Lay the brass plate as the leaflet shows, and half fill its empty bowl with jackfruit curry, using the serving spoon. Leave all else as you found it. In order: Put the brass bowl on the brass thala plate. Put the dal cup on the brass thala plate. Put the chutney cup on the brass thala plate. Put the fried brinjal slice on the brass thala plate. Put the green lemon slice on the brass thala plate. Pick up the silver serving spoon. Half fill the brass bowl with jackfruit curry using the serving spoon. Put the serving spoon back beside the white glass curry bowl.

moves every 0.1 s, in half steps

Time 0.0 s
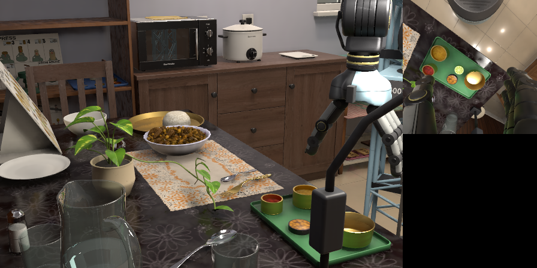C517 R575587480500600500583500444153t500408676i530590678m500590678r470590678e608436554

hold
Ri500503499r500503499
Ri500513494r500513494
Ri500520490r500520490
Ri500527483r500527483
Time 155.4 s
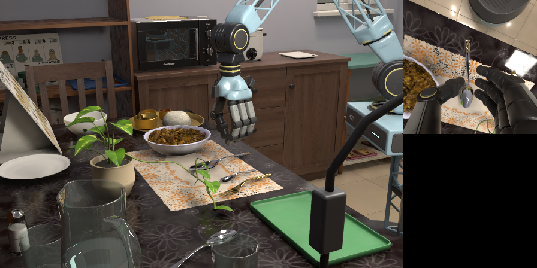C517 R517608582500600500566500425021t500477676i530522678m500521678r470522678e590473643

R497512500499496501500
R494528500496494501500
R493548501496492501500
R490560501494492503500
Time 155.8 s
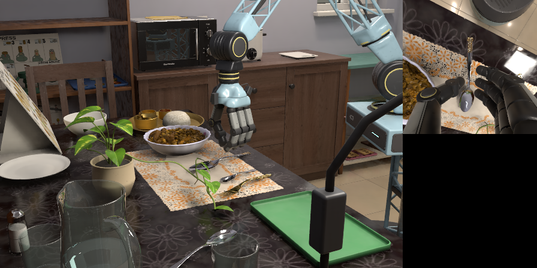C517 R515615583500600498570499429022t500477676i530522678m500521678r470522678e587476644

R494554500
R497536500
R500518500
hold
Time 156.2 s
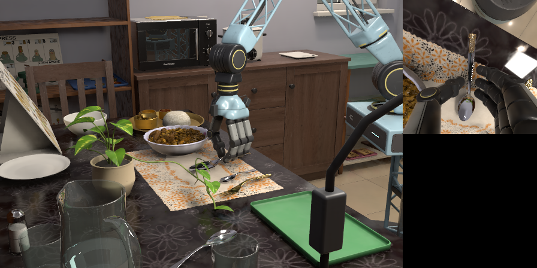C517 R515622582499600497571498429022t500477676i530522678m500521678r470522678e582479644

hold
hold
hold
R500504500
R500508500
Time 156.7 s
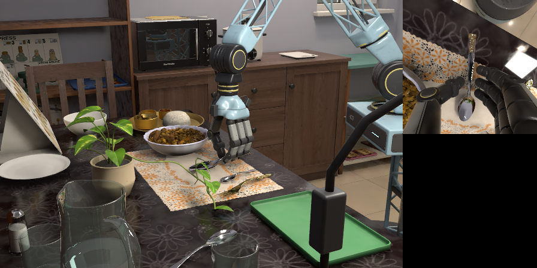C517 R515623582499600497571499429022t500477676i530522678m500521678r470522678e582479644

R500510500
R500510500
R500510500
R500500500t500499500
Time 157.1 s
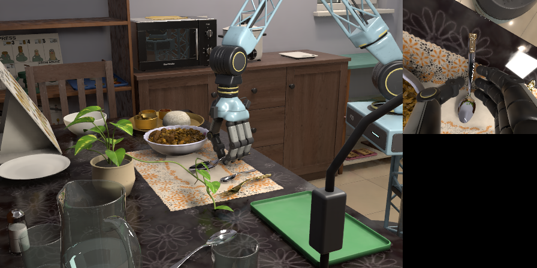C517 R515623582498600497571499429021t500477676i530522678m500521678r470522678e581480643

hold
hold
hold
hold
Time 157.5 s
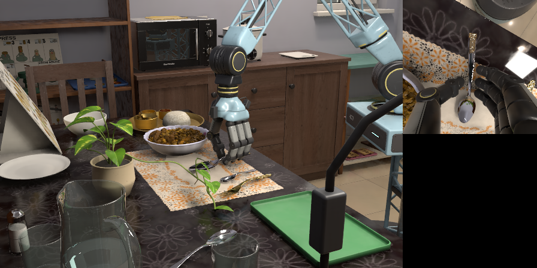C517 R515623582499600497571499429022t500476676i530521678m500521678r470522678e581480643

hold
R501502501
hold
R501504501
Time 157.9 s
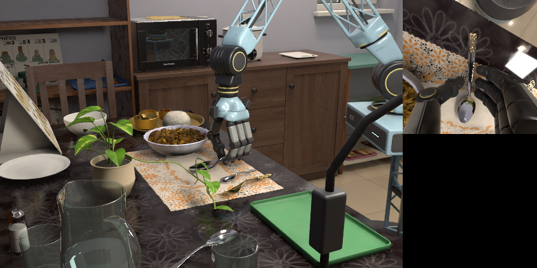C517 R515623582499600497571499429022t500476676i530521678m500521678r470522678e581480643

hold
hold
Rt500503500i500497500m500496500r500497500
Rt500505500i500495500m500494500r500495500
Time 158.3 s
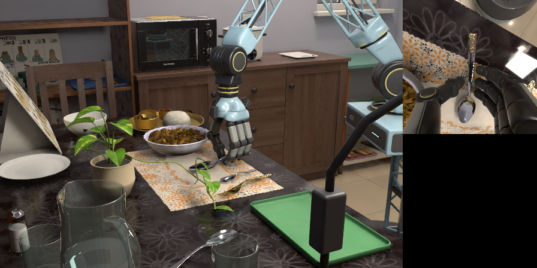C517 R515623582499600497571499429020t500477676i530521678m500520678r470520678e581480643

Rm500494500r500495500
Rt500505500i500495500m500494500r500495500
R501504499t500505500i500495500m500494500r500495500
Rt500500499i500494500m500494500r500495500
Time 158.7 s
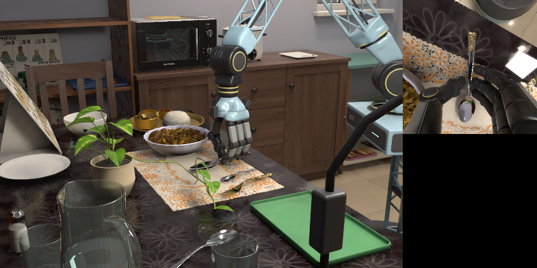C517 R515623582498600497571499429009t500480676i530516678m500512679r470514678e581480643

Ri500494500m500494500r500495500
Rt500499500i500494500m500494500r500495500
Ri500494500m500494499r500495500
Ri500494500m500498499r500495500
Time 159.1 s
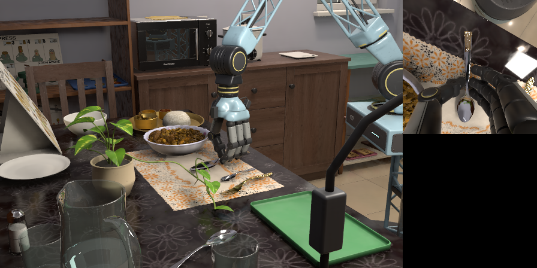C517 R515623582499600497571498429005t500479676i530510678m500507679r470509678e581480643

Ri500494500r500494500
Ri500494500r500499500
Rt500503499i500498499m500497499r500498499
Rt500507498i500497498m500495499r500496498
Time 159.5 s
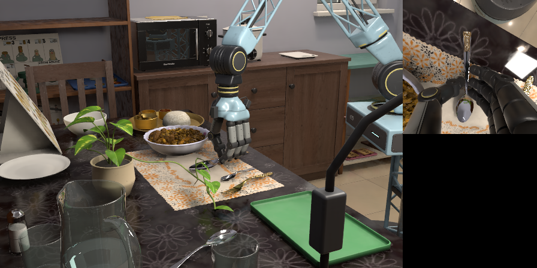C517 R515623582499600497571498429005t500478676i530507679m500506678r470507679e581480643

Rt500511496i500495497m500494498r500494497
Rt500511496
R500500500
R500494500
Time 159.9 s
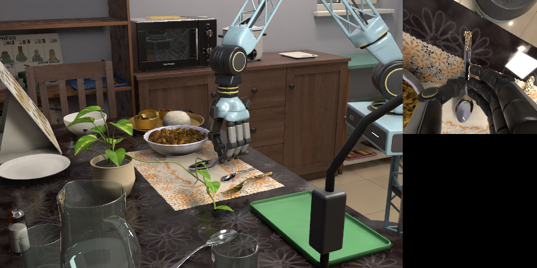C517 R515623582499600497571499429003t500480676i530507678m500506678r470506678e581480643

R500486500
R500482500
R499486501
R499492501
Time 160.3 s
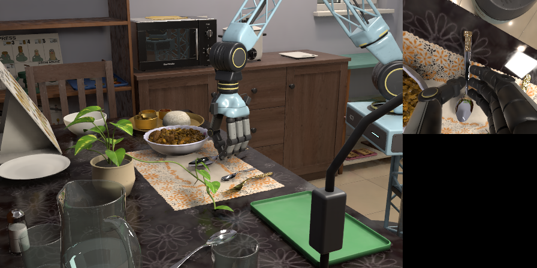C517 R515621582499600497571499429003t500480676i530507678m500506678r470506678e583479644

hold
hold
hold
R500488500501500496500
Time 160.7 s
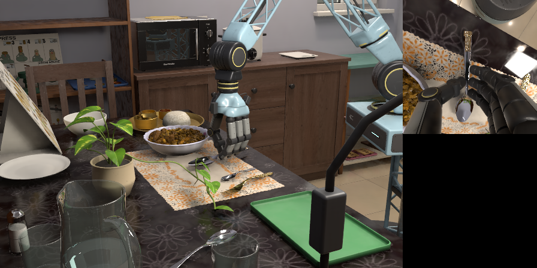C517 R515620582499600497571498429003t500480676i530507678m500506678r470506678e583478644

R497470500503500494500
R493448501501504496500
R489432503500508497500
R473430504501518499500
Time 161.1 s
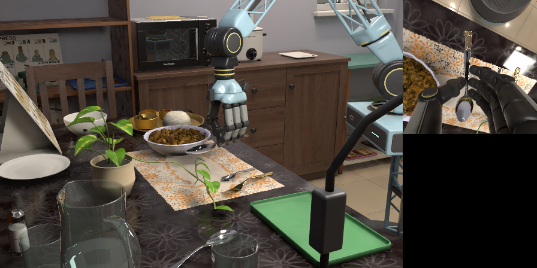C517 R513609583502600498568497426003t500480676i530507678m500506678r470506678e586476645

R453440507501532499500
R427464512500552500500
R404484515500568500500
R386496519500580500500
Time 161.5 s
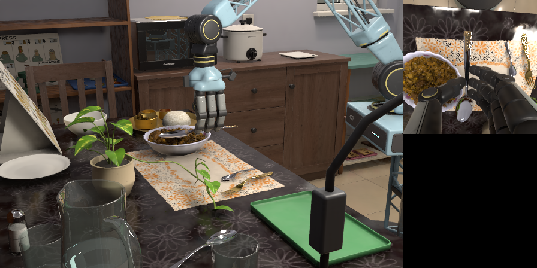C517 R496602585502600497532497405003t500480676i530507678m500506678r470506678e583478642

R380498519500586500500
R377500522501588501500
R376502521501588501500
R376502521501588501500
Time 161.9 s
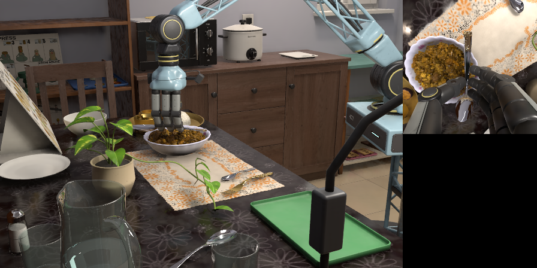C517 R470601590501600497469497405003t500480676i530507678m500506678r470506678e570489636

R377502522503588503500
R378508521503586503500
R386514519501582504500
R400522516500572503500
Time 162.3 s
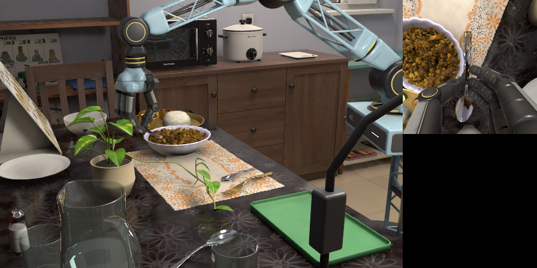C517 R446603594499600498420498441003t500480676i530507678m500506678r470506678e556506627

R417524513500558503500
R439524510503542503500
R462518507503528503500
R483508503500514503500
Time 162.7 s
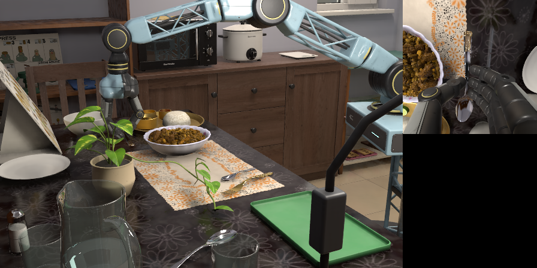C517 R434608596499600499406498465003t500480676i530507678m500506678r470506678e547521623

R494504503
hold
hold
R500510500501498501500
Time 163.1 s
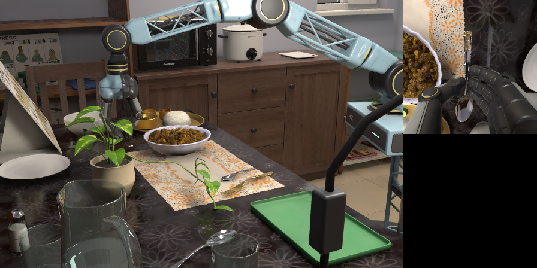C517 R434608596498600499406498466003t500480676i530507678m500506678r470506678e546522623

R500526500504500501500
R499546499504500501500
R500554497504500501500
R501546499504500501500
